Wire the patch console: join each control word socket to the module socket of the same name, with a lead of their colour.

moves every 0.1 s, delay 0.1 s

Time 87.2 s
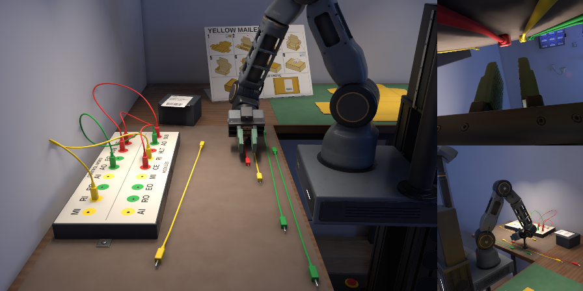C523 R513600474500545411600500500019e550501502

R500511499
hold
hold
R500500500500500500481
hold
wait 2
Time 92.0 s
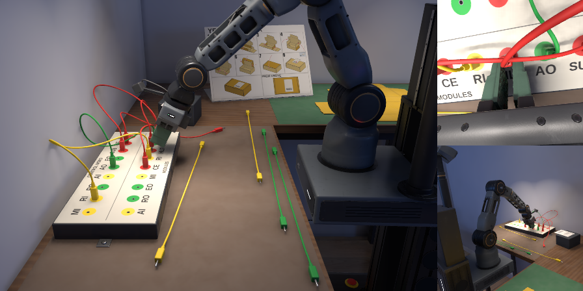C523 R456595477455589500499500600011e547501484

R501505500
hold
hold
hold
R501507500
R502512500
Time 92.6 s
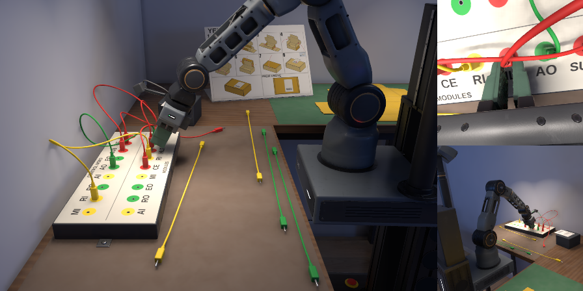C523 R456596477454589500499500600011e547501484

R501515500
R500517500
R500517500
R500512500
R500506500
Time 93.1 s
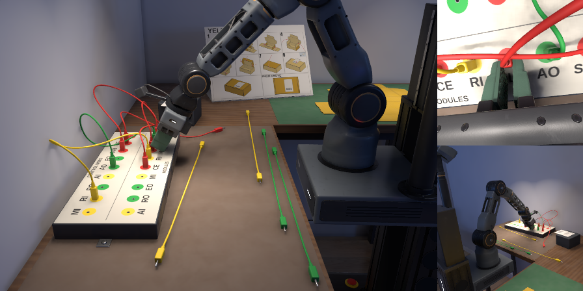C523 R456598477452588500499500600011e546501483

R500500500
R500498500
hold
hold
R500499501500500500510
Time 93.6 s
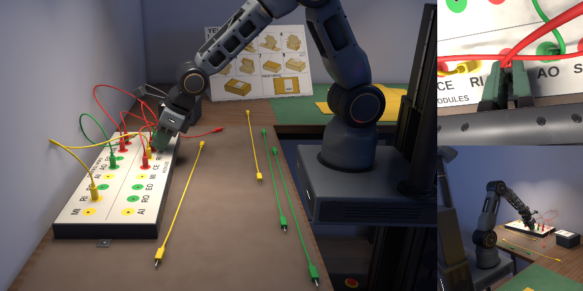C523 R456598477455589500499500600011e546501483

hold
hold
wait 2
R501500500
R505491500500500500507
R512474500
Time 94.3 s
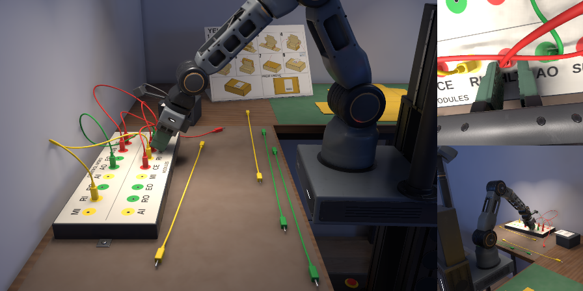C523 R456597477455589500499500600025e548500484

R518457500500499498500
R519445500500498494500
R518446506501495486500
R519454515502490477500
R521469527503487470500
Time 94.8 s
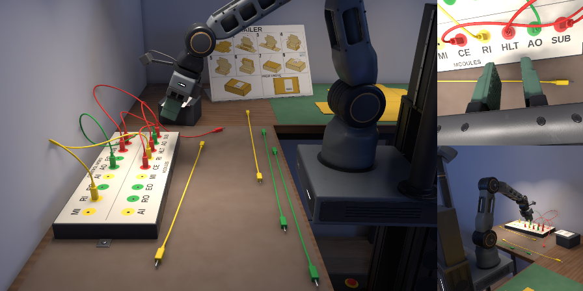C523 R466572479468595499493499600028e561495486

R523483539505486467500
R524495546508486467500
R523503548510487468500
R523509549511486468500
R522515549513486468500
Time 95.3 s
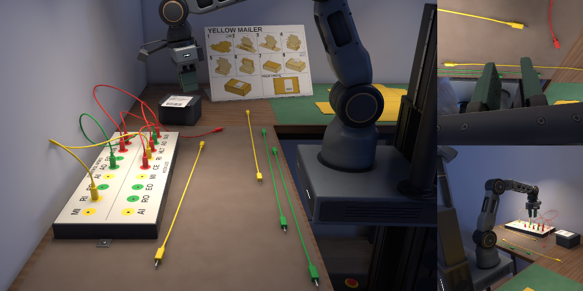C523 R479566501526596510467499594028e547501490

R521519547515486468500
R518523544516486470500
R516529541518486472500
R514536536518487474500
R510541526515490480500
